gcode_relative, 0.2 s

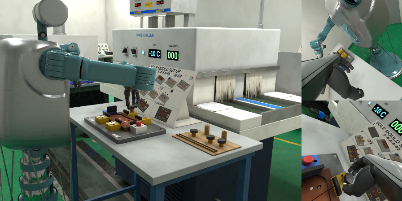R 479 -41 83, 0 -1 -100, 88 48 -1, 39, tips 15 20 124, 24 74 125, 6 74 125. L 315 321 153, 0 0 -100, 18 98 0, 64, tips 15 -7 124, 21 -87 126, 4 -86 125. Base. Camera -230 -1279 442, 54 81 -23, 83 -55 1

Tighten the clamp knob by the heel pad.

T1 G91 G1 X-0.6 Y0.2 Z-0.5 A0.2 B0.1 C20.7 S38.5
T2 G91 G1 X0.0 Y0.0 Z0.0 A0.0 B0.0 C0.0 S64.6
